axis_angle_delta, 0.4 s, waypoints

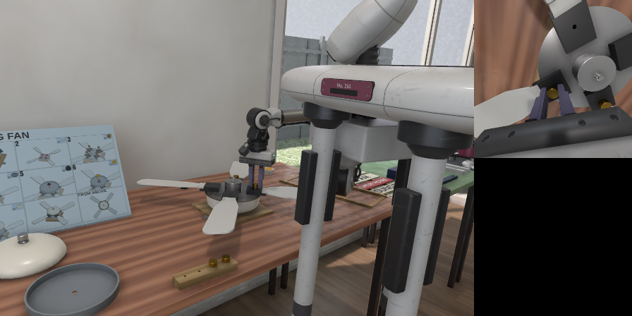R 496 114 106, 2 -2 -100, 71 71 0, 20. Base. Camera -510 637 490, 88 -39 -25, -40 -92 4

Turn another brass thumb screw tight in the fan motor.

position: 0.1 0.0 0.0; rotation: 0.02 0.00 1.00 17.3; gripper: 3.5
base: 0.0 0.0 0.0
